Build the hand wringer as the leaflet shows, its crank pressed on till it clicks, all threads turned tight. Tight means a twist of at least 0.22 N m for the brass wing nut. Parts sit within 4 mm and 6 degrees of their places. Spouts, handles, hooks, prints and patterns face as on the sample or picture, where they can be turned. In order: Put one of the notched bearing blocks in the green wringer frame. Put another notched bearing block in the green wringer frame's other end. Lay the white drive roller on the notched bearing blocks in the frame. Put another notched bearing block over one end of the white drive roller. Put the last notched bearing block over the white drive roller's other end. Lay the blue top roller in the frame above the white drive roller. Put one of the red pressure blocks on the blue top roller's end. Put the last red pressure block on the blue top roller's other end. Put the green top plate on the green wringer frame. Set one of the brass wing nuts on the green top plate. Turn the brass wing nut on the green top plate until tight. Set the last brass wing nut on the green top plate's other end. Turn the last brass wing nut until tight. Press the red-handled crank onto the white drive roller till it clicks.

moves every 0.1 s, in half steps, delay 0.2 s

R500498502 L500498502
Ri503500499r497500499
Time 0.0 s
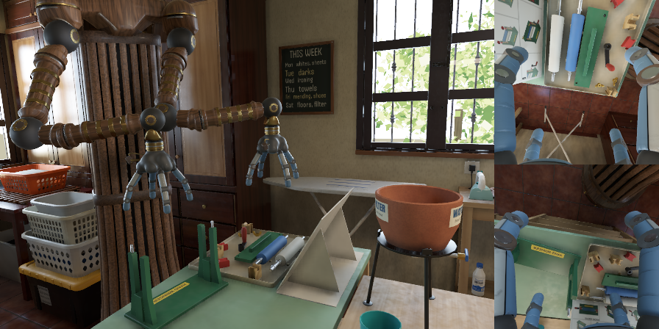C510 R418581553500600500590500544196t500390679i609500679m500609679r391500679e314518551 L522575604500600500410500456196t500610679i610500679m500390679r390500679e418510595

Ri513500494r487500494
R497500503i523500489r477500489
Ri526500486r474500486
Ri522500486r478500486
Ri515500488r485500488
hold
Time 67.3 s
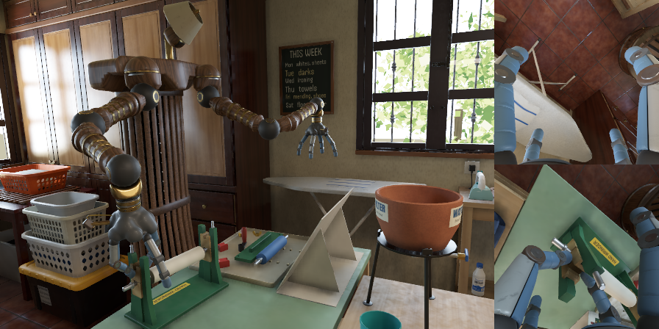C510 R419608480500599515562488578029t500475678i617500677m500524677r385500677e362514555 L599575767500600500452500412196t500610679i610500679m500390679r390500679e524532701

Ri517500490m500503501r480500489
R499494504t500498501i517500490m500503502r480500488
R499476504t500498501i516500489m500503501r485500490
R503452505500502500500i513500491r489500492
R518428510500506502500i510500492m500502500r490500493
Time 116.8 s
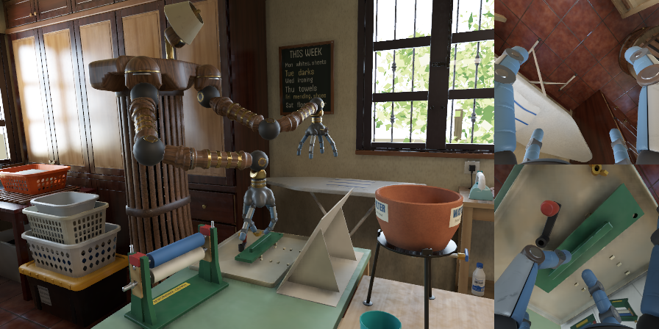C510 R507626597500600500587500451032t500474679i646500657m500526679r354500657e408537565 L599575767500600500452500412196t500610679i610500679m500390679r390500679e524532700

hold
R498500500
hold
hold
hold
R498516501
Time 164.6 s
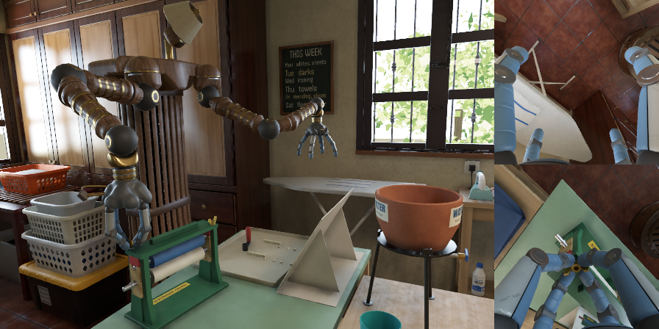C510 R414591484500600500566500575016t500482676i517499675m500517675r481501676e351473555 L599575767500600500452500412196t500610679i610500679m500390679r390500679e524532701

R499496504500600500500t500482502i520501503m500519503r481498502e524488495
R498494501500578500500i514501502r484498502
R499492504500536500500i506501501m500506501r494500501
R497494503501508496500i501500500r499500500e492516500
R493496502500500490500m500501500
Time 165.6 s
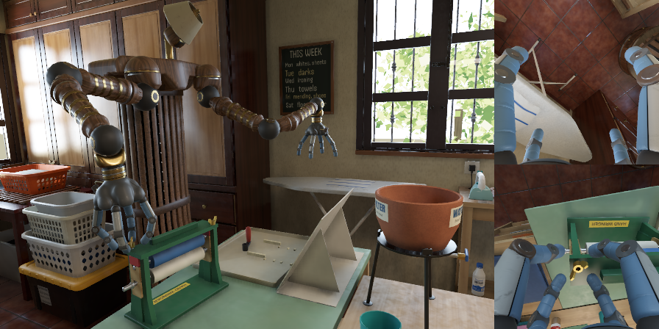C510 R412591484513599502598486512060t500460679i540500679m500540679r460500679e346473557 L598575767500600500452500412196t500610679i610500679m500390679r390500679e524532701

R489510502504500468500e455562518
R489512502503500470500e460564519
R489512502503502472500e470562515
R493508502501502480500
hold
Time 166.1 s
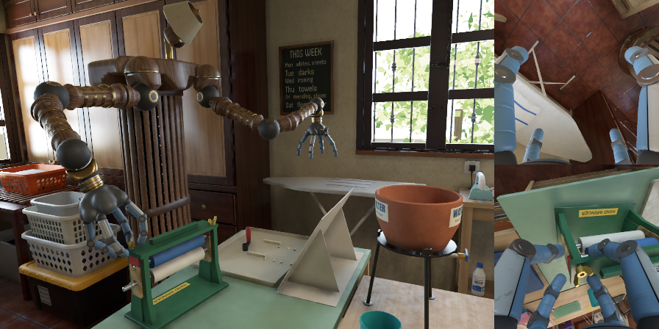C510 R411594484541591505590459511060t500460679i540500679m500540679r460500679e331488562 L598575767500600500452500412196t500610679i610500679m500390679r390500679e524532701

hold
hold
hold
hold
R495498495
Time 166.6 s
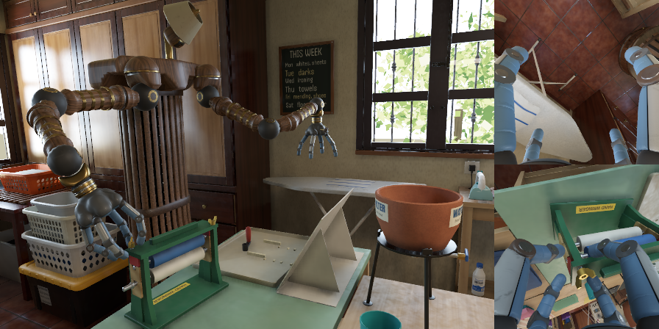C510 R410595484547588505588453510060t500460679i540500679m500540679r460500679e327493564 L599575767500600500452500412196t500610679i610500679m500390679r390500679e525532701

R494498484
R491498477
R487498476
R474498481
R462498489500500500500
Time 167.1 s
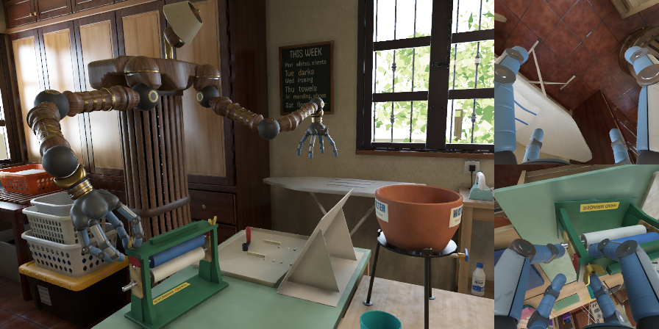C510 R408595479547588505588453511060t500460679i540500679m500540679r460500679e330496563 L599575767500600500452500412196t500610679i610500679m500390679r390500679e524532701

R453496505500500500500e488502505
R457496525m499496499e474492514
R472496541m500495499e467492517
R490498549e469488519
R512498546m503495499e483488510
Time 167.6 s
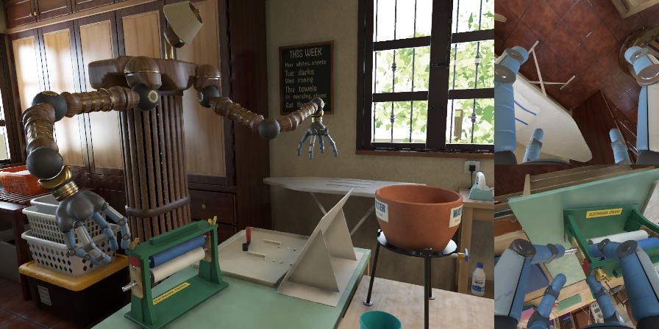C510 R399595481547588505588453510062t500460679i540500679m497542679r460500679e324495566 L598575767500600500452500412196t500610679i610500679m500390679r390500679e524532701

R530498538m505497499e498494501
R542498520m505500500e517498490
R547500503m504503500e531502481
R541498483m502505501
R528500468
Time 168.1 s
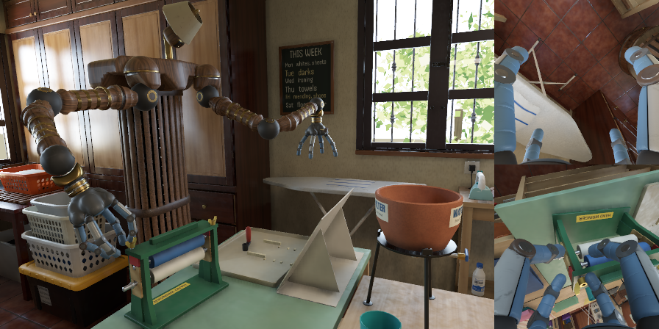C510 R406595488547588505588453510055t500460679i540500679m502534677r460500679e323493567 L599575767500600500452500412196t500610679i610500679m500390679r390500679e524531701

R508496459m498505502
R489496458m497505502
R468498470m496503501e521512491
R457498483m495500500
R452496503m495498499
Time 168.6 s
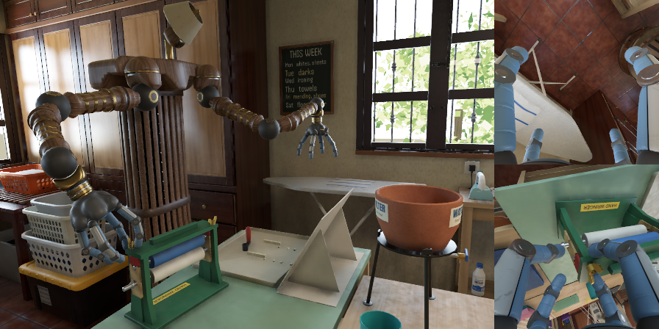C510 R409595478547588506588453511063t500460679i540500679m504543680r460500679e330497563 L599575767500600500452500412196t500610679i610500679m500390679r390500679e524532701

R458496523m496496499
R472496539m498494498
R486496548m501493498e470488515
R507498547m503493498e481482512
R527498541
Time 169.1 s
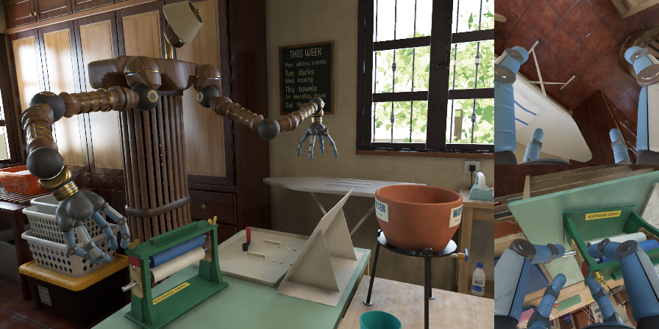C510 R399595483547588505588453510062t500460679i540500679m494541679r460500679e322495568 L598575767500600500452500412196t500610679i610500679m500390679r390500679e525532701

R543498525m505499500
R548500505m505502501
R545500484m505504502
R532498469m503505502e550510471
R512498460m500505502
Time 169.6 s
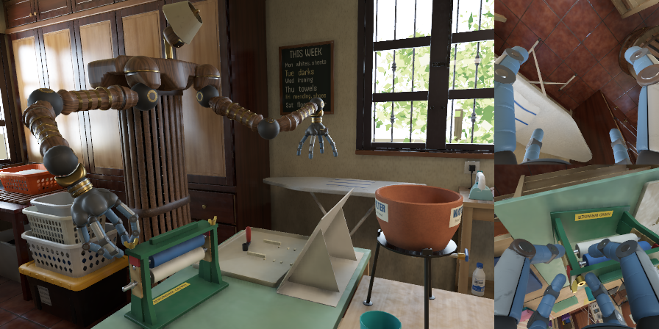C510 R408595487547588506588453510056t500460679i540500679m502535677r460500679e324494566 L599575767500600500452500412196t500610679i610500679m500390679r390500679e524531701

R491496459m498505501
R473498469
R459498482m496501500
R453496499m495498500e488502507
R455496518m495496499e474494514
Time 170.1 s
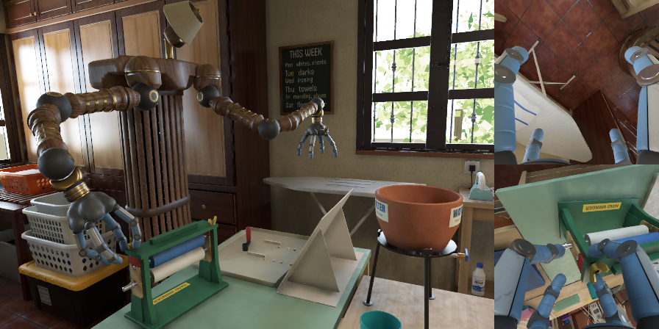C510 R407596477547588506588453511064t500460679i540500679m504544680r460500679e331497563 L599575767500600500452500412196t500610679i610500679m500390679r390500679e524531701

R469496536m497494498e467490519
R484496548m499493498e467490519
R507498549m502494498e478488513
R524498545m503495499e493492502
R539498528m504498500e513496491
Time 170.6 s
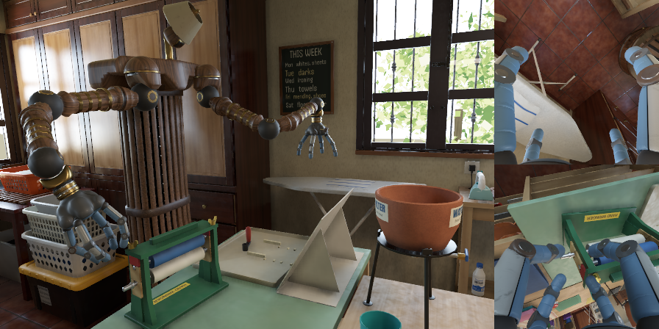C510 R399595484547588505588453510061t500460679i540500679m494540679r460500679e322495567 L598575767500600500452500412196t500610679i610500679m500390679r390500679e525532701

R547500509m505501501e527504484
R546500488m505504501e541512475
R536500472m504506502e548518472
R516498461m501506502e547516474
R494498457m498506502e540518481
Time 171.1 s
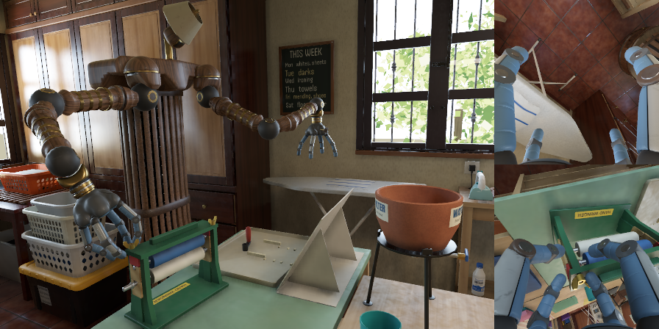C510 R409596485547588506588453511056t500460679i540500679m503536678r460500679e326495565 L599575767500600500452500412196t500610679i610500679m500390679r390500679e525532701

R473496465m497504501e525514490
R462498479m496502500
R453496497m495499499
R455498518m495496499
R467496535m497494498
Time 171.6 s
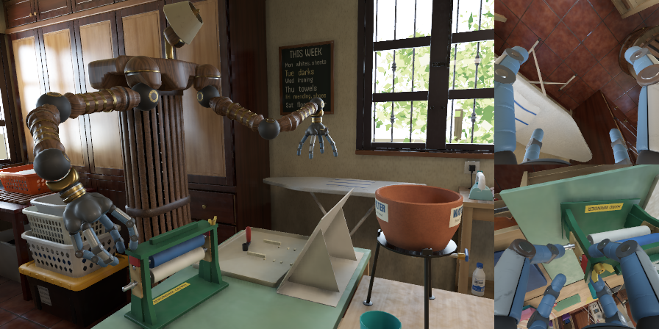C510 R403596477547588506588453511066t500460679i540500679m501546680r460500679e330498563 L599575767500600500452500412196t500610679i610500679m500390679r390500679e524532701

R481496545m500493498e467488519
R503496548m502493498e476484515
R522498544m504494499e490486506
R538500530
R547500511m505500501
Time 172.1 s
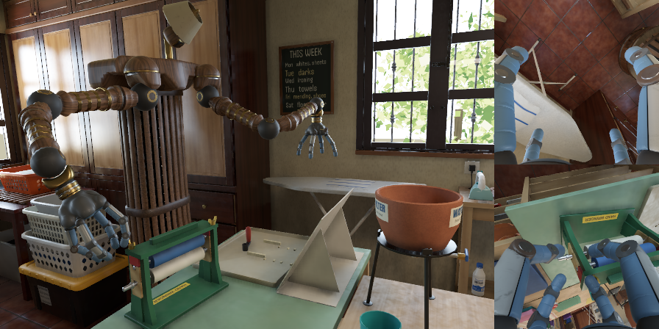C510 R400596487547588505588453510057t500460679i540500679m495537678r460500679e320494569 L598575767500600500452500412196t500610679i610500679m500390679r390500679e524532701

R543498494m505503501
R531498483m503505502
R518498478m501506502
R509498481m499506502
R501496488m497506501
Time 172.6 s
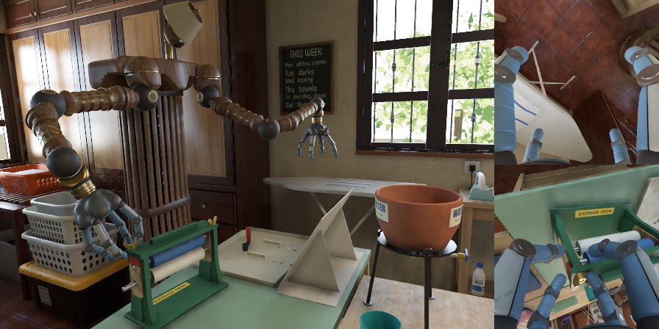C510 R409596485547588506588453511057t500460679i540500679m504536678r460500679e326495565 L599575767500600500452500412196t500610679i610500679m500390679r390500679e524532701

R500494492e519494490
R500482498498500508500m495503500e519474488
R501468502498500516500m494501500e524454485
R506458508496500526500
R508458508496500534500t500503500i497500500r503500500
